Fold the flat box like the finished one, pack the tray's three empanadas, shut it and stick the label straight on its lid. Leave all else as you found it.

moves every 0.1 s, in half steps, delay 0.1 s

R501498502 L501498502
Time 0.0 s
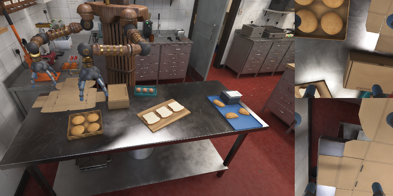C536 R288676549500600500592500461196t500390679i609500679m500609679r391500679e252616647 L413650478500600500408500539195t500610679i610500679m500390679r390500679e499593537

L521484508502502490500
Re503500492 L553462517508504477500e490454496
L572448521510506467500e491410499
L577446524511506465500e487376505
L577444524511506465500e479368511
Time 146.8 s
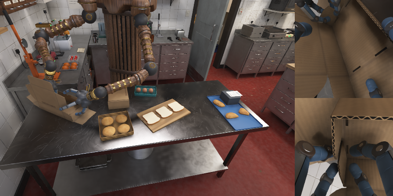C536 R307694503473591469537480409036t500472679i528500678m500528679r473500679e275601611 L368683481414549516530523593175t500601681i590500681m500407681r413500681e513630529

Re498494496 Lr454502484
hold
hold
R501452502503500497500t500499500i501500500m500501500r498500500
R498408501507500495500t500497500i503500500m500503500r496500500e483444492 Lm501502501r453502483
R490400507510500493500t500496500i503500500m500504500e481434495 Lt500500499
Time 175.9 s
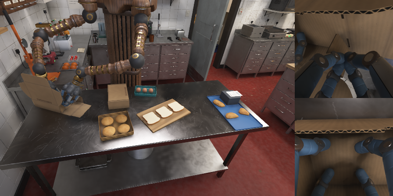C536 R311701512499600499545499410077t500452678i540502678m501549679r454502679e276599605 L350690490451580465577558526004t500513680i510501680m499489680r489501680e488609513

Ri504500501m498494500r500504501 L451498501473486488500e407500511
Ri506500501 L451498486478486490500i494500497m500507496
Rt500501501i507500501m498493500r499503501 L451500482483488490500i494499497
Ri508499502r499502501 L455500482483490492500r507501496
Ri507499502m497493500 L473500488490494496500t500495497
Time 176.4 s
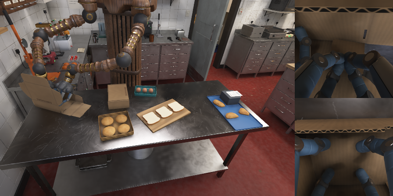C536 R310701512499600499544500410077t500453679i543502678m501549679r455503679e276598605 L337689488465575444580555523004t500513679i510500680m499489680r489501680e464609517

Ri507499502m497492500r498501501 L497498497i494500496r507500496
Rt500501501i508498502 L524488509t500495497m499505497
Rr498500501 L544478521m499505497e537492484
Ri508497502r497499501 L544464521506500499500i494500497r507500496e542480480
Ri508498502m498496501 L536452513510502498500e543472477
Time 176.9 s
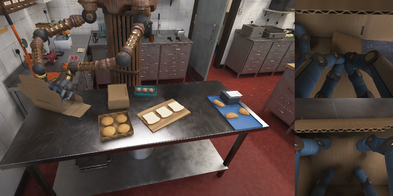C536 R310701512499600500544500410073t500453679i545501678m500545678r455503679e277598605 L341685490466573441580555523004t500513679i510501679m499489679r489502680e463608517

Rt500502501i508498502r497499501 L534444503515504500500i495500497
Ri508498502r497498501 L534444494517506504500t500501499i501500499m499499499r501501499
Ri508498502m499497501 L549460477514512512500t500498499i500501499m499501499r502501499
Rr496497501 L560480463510516518500t500498500e620498490
Rm499498501 L552492454504516520500t500498500i499500500m500501500e606502498
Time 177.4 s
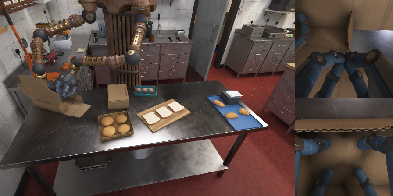C536 R310701512500600500545500411073t500453679i548500678m499545679r454502678e277598605 L352672489458577453579557524007t500514679i512501679m499488679r488502680e480603511

Ri506498502 L532498452498512516500t500498499i498500500e573506504
Rr496497501 L509502455496506510500t500497499m499502500e532508504
Rm500499501 L492502460493502505500i498501499m499498499r500501498e505504502
Rt500503500 L487502464491500504500t500497499i498501499r500501499e492504501
Ri505499502 L489500470t500497499e491502499
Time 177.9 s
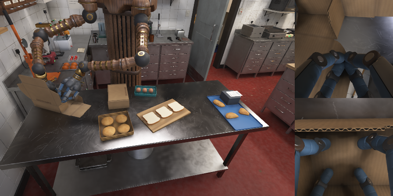C536 R310701512500600500545500411073t500453679i548500679m499545678r453500679e277598605 L356672477446571454573566516007t500513680i511500680m498487679r488502680e496604511

Ri504499503m500500502 L504496498506500498500t500497499m499497500r498501500
Rr497498502 L518492527518500492500i498501499m500497500
Ri503499503 L523492543524498490500t500499498i501502499m500499500r499501499
Rm501501501r497498502 L522494547526498489500t500498497i497502497m501504498r505501497
Rt500503500m501501501 L524494546525498487500e502468490
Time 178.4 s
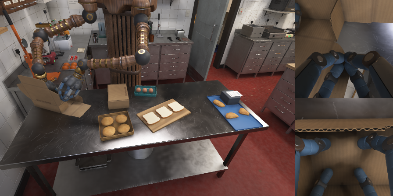C536 R310701512500600500545500411073t500453679i548500679m499545679r453500679e276599605 L360670481450578462576560524009t500513679i511500679m498484679r486502679e497600510

Ri503499502 L523494544525500487500m501504498e501470491
Ri502499502m501502501 L514496529517500493500e500486496
Lr503501498e499494498
Rr498497502
Ri501499502m502502501 Lm501503499
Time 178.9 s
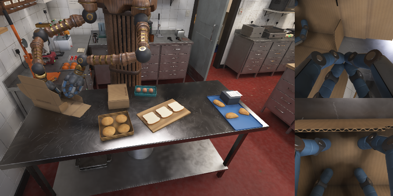C536 R310701512500600500545500411073t500453679i548500679m499545679r453500679e277598605 L364669489455585473579552532007t500513678i511501678m499487677r488502678e498595509

Rm502503501
hold
Ri500499502 L498502501
L498504501
Rt500503499i500499501m502503501
Rm503504501
Ri499499501
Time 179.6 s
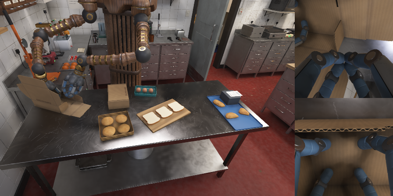C536 R310701512500600500545500411073t500453679i548500679m499546679r453500679e277598605 L364670489455585473579551532006t500513678i511501678m499488678r488502678e498595509

hold
Ri498500502
Rt500501500i497500502m502505501
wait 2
Rt500501500i496500502
Rt500500499
Rt500499500
Ri496500501
Ri496500501
Ri495501501
Rm500502501
Rt500499501
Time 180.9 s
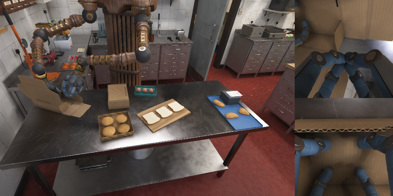C536 R311701512500600499545499411074t500454679i548499679m501548679r453499679e276599605 L364670489455585473579551532006t500513678i511501678m499488678r488502678e498595509

hold
Ri494501501
Rt500498501m500501501
Rm499501501
Ri494502501r499499502
hold
Rt500497501m499500501
Ri493502501
Rr500499502
Rr500500502
hold
Rt500497501m499500500
Ri493503500
Rm499499500
Rr501501502
Rt500496501
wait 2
Ri492503500r502501502
Rm498498500
hold
Ri492504499r502501501
Rm499499499
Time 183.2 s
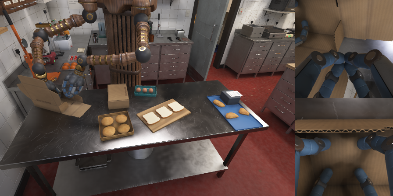C536 R311701512500600499545499411075t500453679i547500679m499547679r452500679e276598605 L364670489455585473579551532006t500513678i511501678m499488678r488502678e498595509

Rm500499499r503501501 Lt500498498
Rt500498501
Ri497502500
Lt500498499
Ri500500501m499499501
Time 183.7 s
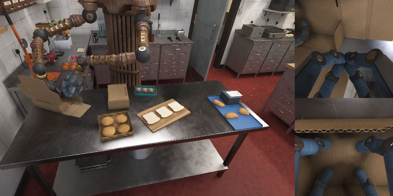C536 R310701512499600500545500411075t500453679i542502678m500547678r453500679e277598605 L364670489455585473579551532006t500514678i511501678m499488677r488502678e498595509

Ri501500501
Ri503499501
Rt500499501i504499502
Ri505499502
Ri506498502
Ri507498502m498500501
Ri508498503m498500502
Ri508497503
Ri509497503
Ri510497503
Rt500500502i511497503m497501502r501501501 Lt500497499
Ri511497503
Ri512497503
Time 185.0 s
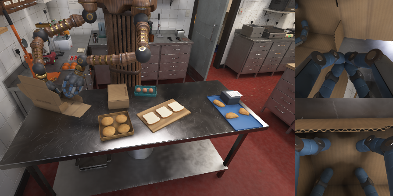C536 R310701512499600499544500410074t500453679i543501678m501546679r454500679e276598605 L364670489455585473579551532006t500514678i511501678m499488677r488502678e498595509

Rr500500501
Rm497501502
Ri510498503
Rt500500501m496501502
Rr499500500
Rm496501501
Rt500499500
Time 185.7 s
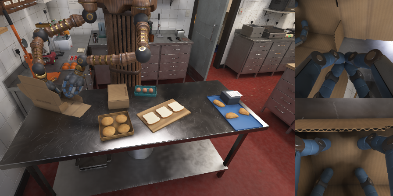C536 R310701512500600500545500411074t500453680i548500679m500546679r454500679e277598605 L364670489455585473579551532006t500514678i511501678m499488677r488502678e498595509

Ri508498502
hold
Ri507499502m496502501
Rt500500501i507499503
Ri506499503
Rm496502502
hold
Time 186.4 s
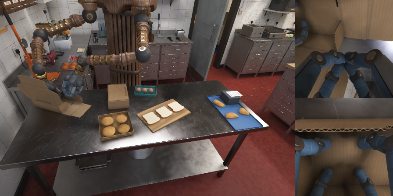C536 R310701512500600500545500411074t500453679i548500679m500547679r453500678e277598605 L364670489456585473579551532006t500514678i511501678m499488677r488502678e498595509

hold
Ri505499503r500500501
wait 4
Ri504499502
Ri504500502r500499501
hold
Rm496503501
hold
Ri503500502
Ri503500503
hold
hold
Ri502500503m497503502r500499502
hold
hold
Ri502500502
Rt500500499 L502502504502500499500
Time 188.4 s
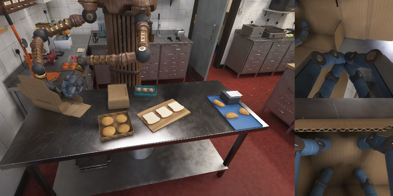C536 R310701512500600500545500411074t500453679i548500679m499547679r453500679e276598605 L364670489455585473579551532006t500514678i511501678m499488677r488502678e498595509

Rm499503501 L507504527506500498500
Ri501500502 L515506555508500494500
Rr499500501 L519506566510500493500e503504501
L520506568510500493500e504502500
Rt500500501i500501502m500503501 L519508566512498493500e504502500
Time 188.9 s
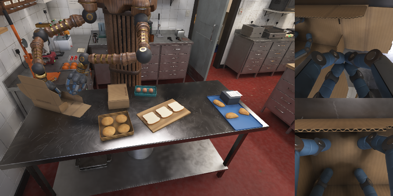C536 R310701512501600499545499411074t500453678i548499679m498547679r453500679e276599606 L368671501459589479581546536006t500514678i511501678m499488677r488502678e499596509

L519508566513498495500e503506503
Rm501503501r499500502 L519508566513500495500
L520512563510500493500
L515524550510500493500
Rt500499501i499501502 L509540535512500493500
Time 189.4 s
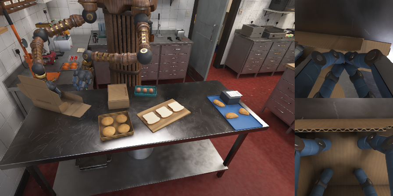C536 R310701512501600500545499411074t500454679i548500679m499547679r453500679e276599605 L373674519463592488583538541006t500514678i511501678m499488677r488502678e501598510

Rm502502501 L503558516509500492500e484520504
L497566499508500492500e481520506
L491556478508500492500e478516505
Rt500498501i498501502m503502501 L488542462508498492500e472506501
L484522446508498492500e468496496
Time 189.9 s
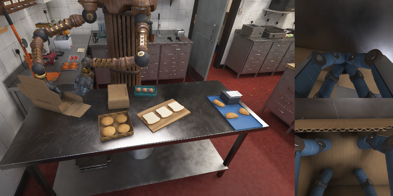C536 R310701512500600500545500411074t500454679i548500679m499547679r453500679e276598605 L373689520470595496585528544006t500514678i511501678m499488677r488502678e497604512

L478506438508500492500e460488493
Rm503501501 L463500440509500490500e439482494
Rm504501501 L447500453510500487500i497500498
Ri497502501 L435500469507498486500
Rt500498501r498499502 L431500486505498487500
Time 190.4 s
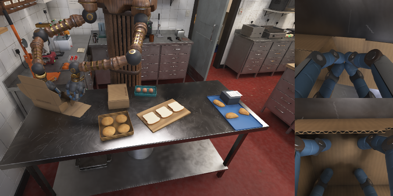C536 R310701512501600500545500411074t500454679i548499679m499547679r453500679e276599605 L364690505480598504587516547005t500514678i511501678m499489677r488502678e482601511

L433498505503500488500
Rt500497501m504501501 L436498519504500490500e408486518
L451498532502500490500i498500499
Ri496502501 L466498538502500490500
L474500541504500490500t500498499
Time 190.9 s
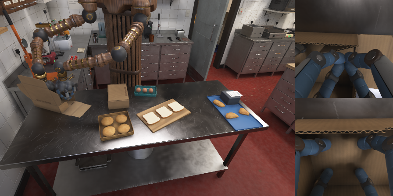C536 R310701512501600500545500411074t500454679i548500679m501547679r453500679e276598605 L348690509491599509588503547006t500514678i511501678m499488677r488502678e457598515

L477498538505500491500
Rm502501501 L485500526
Ri495503501 L498500510
L513490484495500504500t500489494i486501491m501516491r517501490
L525474461491500508500t500479486i472501479m501529479r530500478e544484477
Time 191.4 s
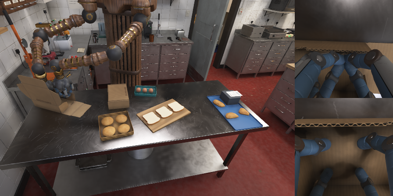C536 R310701512501600500545500411074t500453679i548499679m501547679r453500679e276598605 L345689514496599511588498547006t500513678i510500677m499487678r488502678e448597518

Rt500497501m501501501 L529454455491500510500t500473481i464501471m501535472r537500471e551474472
L530444463493502509500t500475483i465500473m501533474r535500473e552472474
Rt500496501 L536444472494506507500t500481488i474500481m501525482r527500481e555474476
Ri494503501 L544452475496512506500t500496497i494501495m501508495r507500495e554478479
Ri494503501m500501501 L554472473497522503500t500509501i512501502m502491502r490499501e560484483
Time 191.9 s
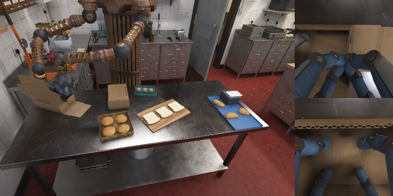C536 R310701512501600500546499411074t500454679i548500679m501547679r453500679e276599605 L353675504488599504589510544002t500511677i508500676m498490676r491501677e463591511

Ri494503500 L565490468496532502500t500506501i509500502m501494502r493499502e562492487
Rm500501500 L569498468496536502500t500509501i512500502m501490502r489499502e563496489
L569498468496536502500t500504501i506500502m500495502r494500502e561494491
Ri494504500 L569498468496534500500t500508501i509500501m500491501r491500501e560494494
Rr498500503 L568498466496534500500t500502500i503500500m500497500r497500500e557494495
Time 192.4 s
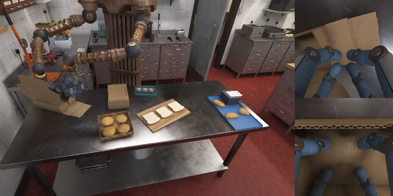C536 R310701512500600500546500411074t500453679i548500679m501547679r453500679e276599605 L371672496486599504598513514021t500521679i520500679m500480679r480500679e481588507

L567500469496536500500t500507500i507500500m500492500r493500500e558494497
Ri493504500m500501501 L564498471496532500500t500510500i511500500m500489500r489500500e554492499
L538498482498520501500t500515500i516500500m500484500r484500500e530496500
L510500493
L496502502501500497500
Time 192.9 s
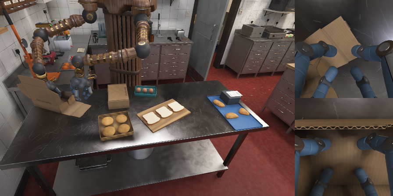C536 R311701512500600499546500411075t500453679i547500679m500547679r453500679e276598605 L386672489486599504598515487051t500536679i535500678m500465679r465500679e497586506

hold
Rr499500502
Lt500501500i501500501m500499500r499500500
Lt500511503i515500504m500490503r485500504
Lt500533507i548500506m500467506r452500506
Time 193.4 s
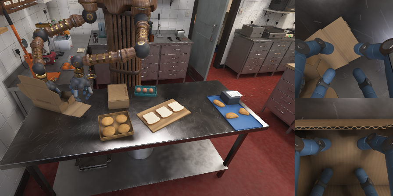C536 R311701512500600499546500411075t500453679i547500679m500547679r453500679e276598605 L386672489487599504598513488060t500540679i540500679m500460679r460500679e496586506

Lt500556503i580500494m500448503r420500494
Rm500501500 Lt500556497i586500477m500444497r414500477
Lt500535494i559500475m500459494r441500475
Ri493505500 Lt500518495i529500482
Lt500508498i513500490r488500490
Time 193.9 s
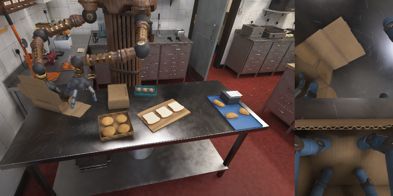C536 R311701512500600500546500411075t500453679i547500679m500547679r453500679e276598605 L386672489487599504598513488191t500606680i638500664m500395680r362500664e496586506

Rt500498501
hold
Lt500492500m500502500
Rr500500501 Lt500486500m500508500
Rm499500501 Lm500512500
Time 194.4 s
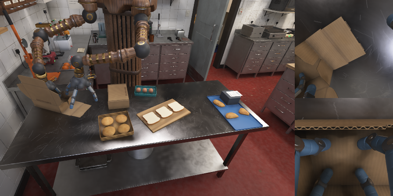C536 R311701512500600500546500411075t500453679i547500679m500547679r453500679e276598605 L386672489487599504598513488195t500607679i646500657m500392679r355500658e496586506

Lt500491500m500511500
Ri492504501 Lt500494500m500511500
Lt500495500m500511500
Ri495503501m499500501 Lt500495500m500511500
Lt500494500m500511500
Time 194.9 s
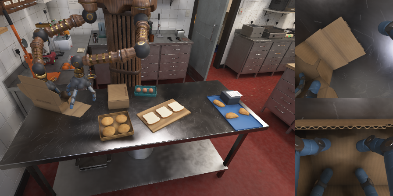C536 R311701512500600500546500411075t500453679i543502679m500547679r453500679e276598605 L386672489487599504598513488162t500593679i646500657m500411679r355500657e496586506

Ri498502501m499500501 Lt500493500m500511500
Ri499502501 Lt500492500m500511500
Ri500501501 Lt500492500m500511500
Ri501501501r501500502 Lt500492500m500511500
Ri502501501 Lt500492500m500512500
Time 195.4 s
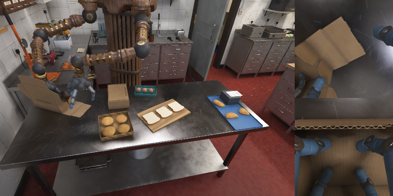C536 R311701512500600500545500411075t500453679i543502679m500547679r453500679e276598605 L386672489487599504598513488135t500581679i646500657m500427679r355500657e496586506

Lt500492500m500512500
Rt500499501i503500501 Lt500492500m500512500
Ri504500501 Lt500491500m500513500
Rm498500501 Lt500489500m500513500
Ri505500502r500500501 Lt500488500m500513497
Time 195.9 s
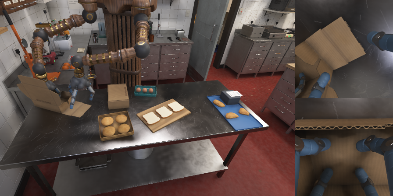C536 R311701512499600499545500411075t500453679i543501678m501547679r453500679e276598605 L386672489487599504598513488103t500568679i646500657m500445679r355500657e496586506

Lt500488499m500513491
Ri506500502 Lt500487499m500512488
Ri507499502m497500501 Lt500488500m500511487
Rt500500501 Lt500489497m500505493
Ri508499503 Lt500489492m500504496
